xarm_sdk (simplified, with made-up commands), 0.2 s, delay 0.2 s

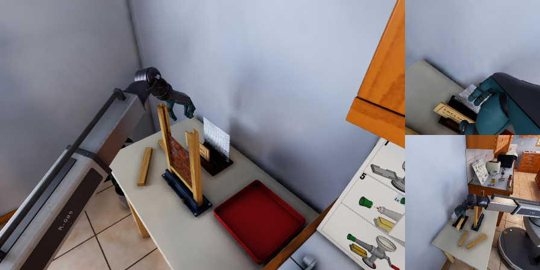R 779 156 226, -2 -1 -100, 95 -30 -2, 38, tips 15 21 122, 21 74 123, 4 74 123, -13 75 119, -27 76 107. Base. Camera 229 -440 798, 57 50 -64, 64 -77 -4
arm.set_servo_cartesian([779.4, 155.5, 225.9, -179.1, 0.8, 72.4])
arm.set_gripper_position(343)
arm.move_thumb(14.8, 21.3, 121.8)
arm.move_index(21.0, 73.8, 123.0)
arm.move_middle(4.4, 74.0, 122.6)
arm.move_ring(-12.8, 74.5, 119.3)
arm.move_little(-27.4, 75.8, 107.5)
base.move(0.0, 0.0, 0.0)

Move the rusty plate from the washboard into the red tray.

arm.set_servo_cartesian([758.6, 85.1, 281.3, -179.1, 0.8, 71.9])
arm.set_gripper_position(345)
arm.move_thumb(14.7, 21.4, 121.8)
arm.move_index(21.0, 73.9, 123.0)
arm.move_middle(4.4, 73.9, 122.6)
arm.move_ring(-12.8, 75.2, 119.3)
arm.move_little(-27.4, 76.0, 107.8)
base.move(0.0, -0.1, 0.0)
